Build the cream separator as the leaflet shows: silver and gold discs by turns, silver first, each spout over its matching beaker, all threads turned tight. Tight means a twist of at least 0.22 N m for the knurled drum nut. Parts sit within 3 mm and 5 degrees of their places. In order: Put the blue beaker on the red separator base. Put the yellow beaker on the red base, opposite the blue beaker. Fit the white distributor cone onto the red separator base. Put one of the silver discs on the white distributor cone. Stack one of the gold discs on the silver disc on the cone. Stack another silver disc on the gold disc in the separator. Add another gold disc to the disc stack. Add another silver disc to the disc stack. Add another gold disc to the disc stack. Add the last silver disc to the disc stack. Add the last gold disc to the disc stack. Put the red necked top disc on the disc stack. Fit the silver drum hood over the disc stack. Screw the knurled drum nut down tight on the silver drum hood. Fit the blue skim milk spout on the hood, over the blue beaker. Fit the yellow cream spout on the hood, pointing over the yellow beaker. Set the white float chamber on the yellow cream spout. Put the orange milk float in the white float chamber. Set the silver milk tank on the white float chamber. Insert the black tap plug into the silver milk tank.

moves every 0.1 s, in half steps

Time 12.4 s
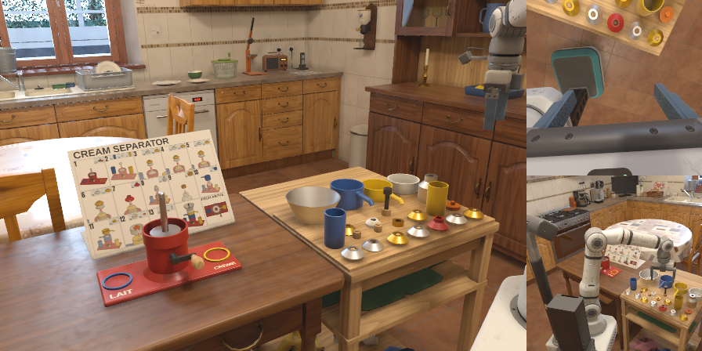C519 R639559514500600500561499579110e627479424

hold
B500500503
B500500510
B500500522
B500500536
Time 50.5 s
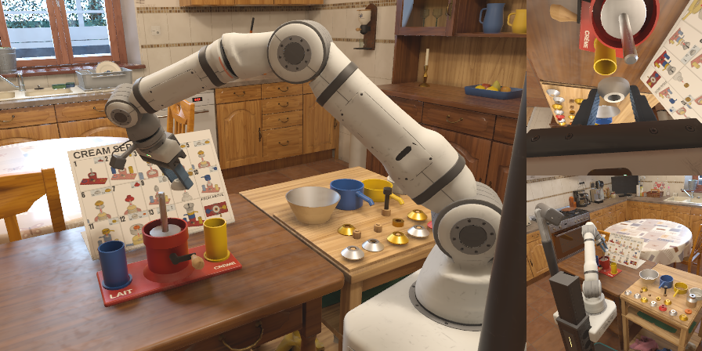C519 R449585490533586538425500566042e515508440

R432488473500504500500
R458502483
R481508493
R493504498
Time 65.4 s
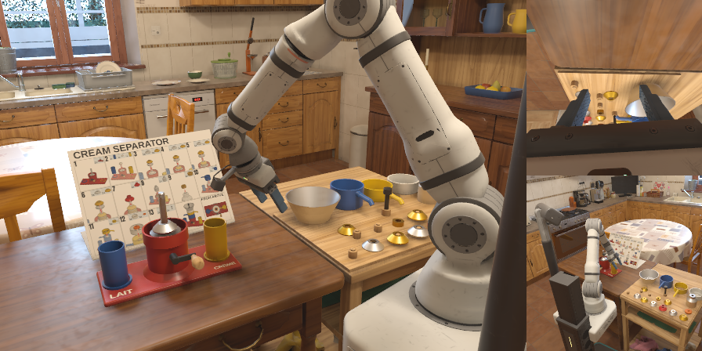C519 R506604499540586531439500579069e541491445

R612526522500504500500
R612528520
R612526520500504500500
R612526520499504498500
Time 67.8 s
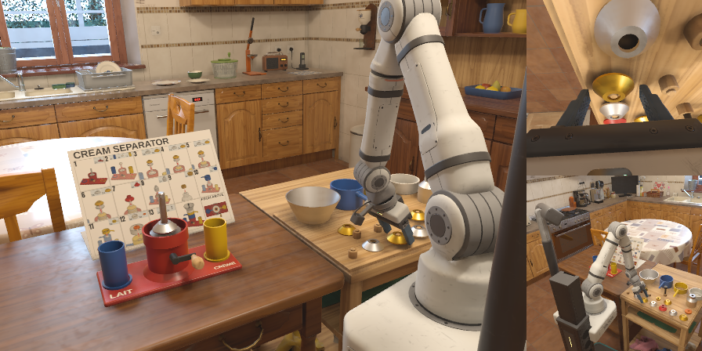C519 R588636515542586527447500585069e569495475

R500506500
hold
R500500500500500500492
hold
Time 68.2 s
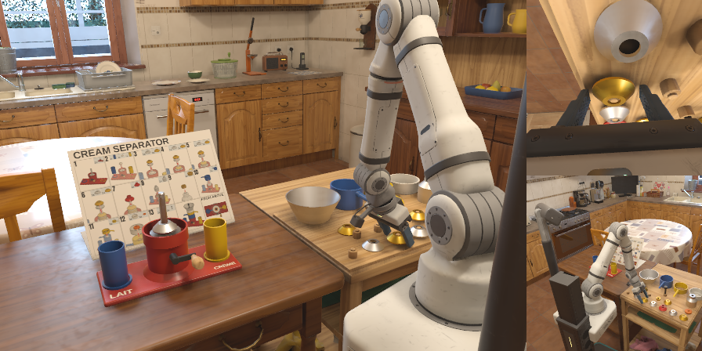C519 R587637515542586527447500585068e569496476

hold
R502498499500500500492
hold
R500500500500500500492
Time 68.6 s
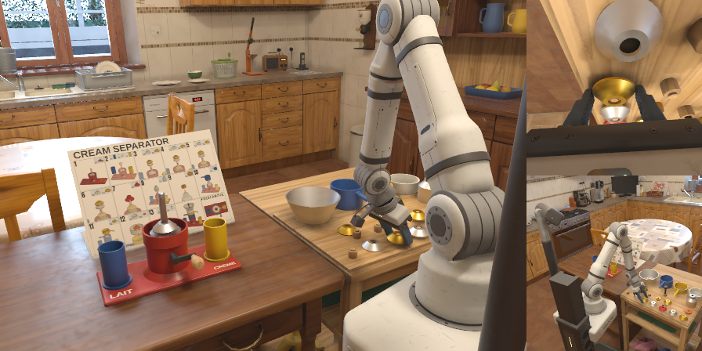C519 R588637515542586527447500585057e569496476

hold
hold
hold
hold
R498472499
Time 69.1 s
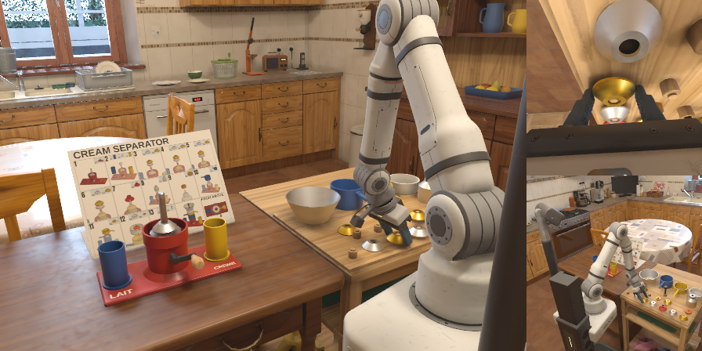C519 R588637515542586527447500585057e569496476

R486446496
R453438488
R416450482
R395460480
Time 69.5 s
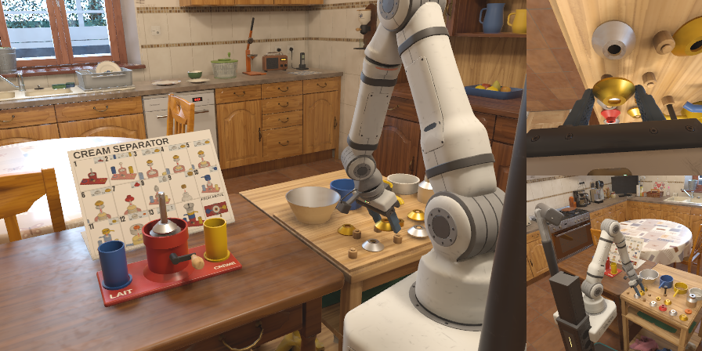C519 R579626513543586528447499585057e566489464

R390464477
R392464477
R390466479
R390466479
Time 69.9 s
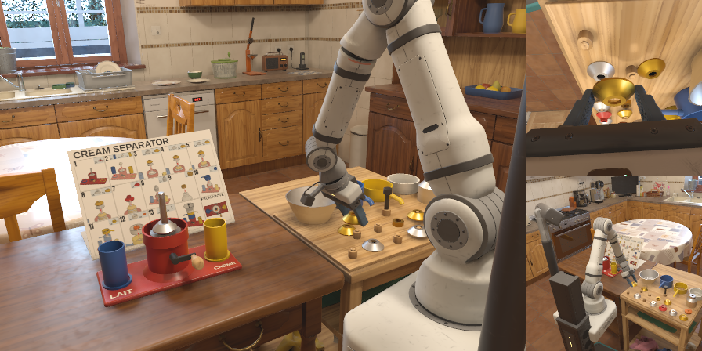C519 R556619508543586528446499584057e558487454

R390464479
R390464479
R390466479
R390466479
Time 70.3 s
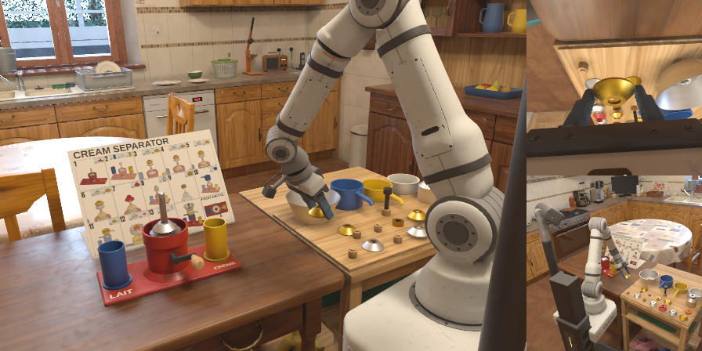C519 R530611503543586528447499585057e551488449

R390464479
R392464479
R392466479
R390466479
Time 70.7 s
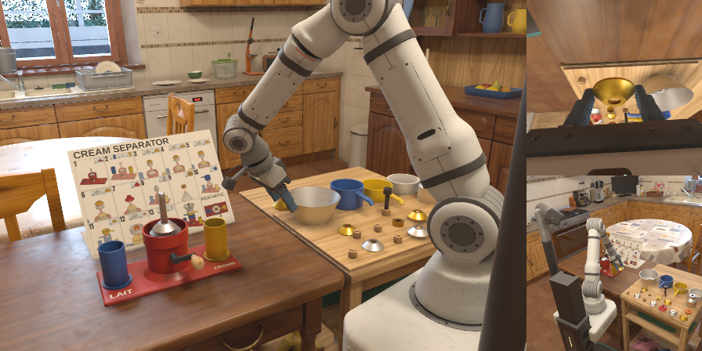C519 R511604500543586528447499585057e543490446

R390464479
R390464479
R392464479
R392466479
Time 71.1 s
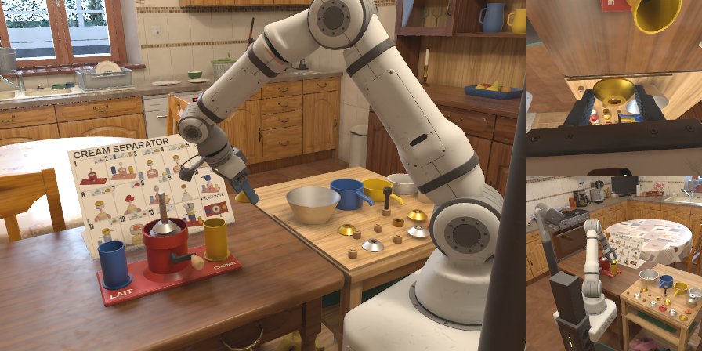C519 R485596495543586528447499585057e533495444

R392464479
R390464479
R390464479
R392466479
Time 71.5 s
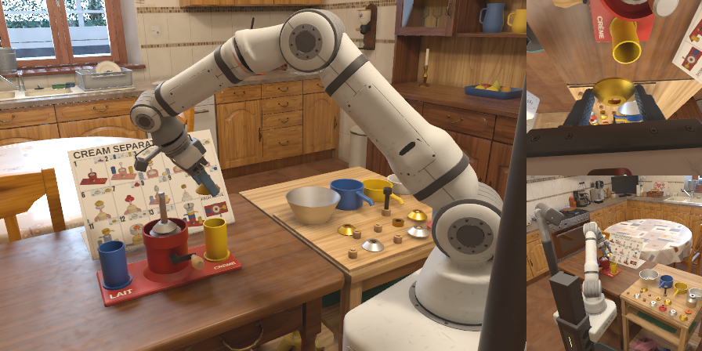C519 R462588490543586527447500585057e521504443

R393466481
R397472481
R405482481
R432502486
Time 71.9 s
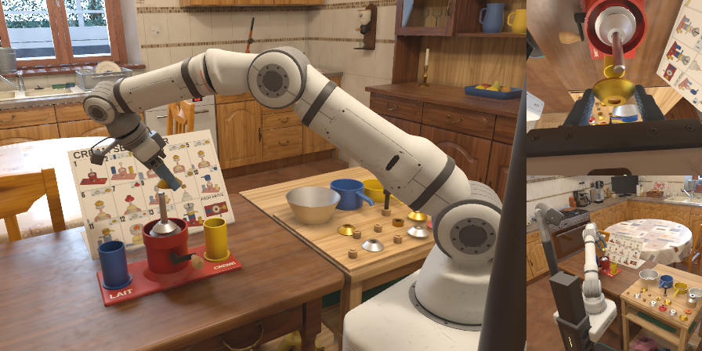C519 R442584486543586527447499585057e507519443

R459518493
R484518501
R496506501500500500500
hold
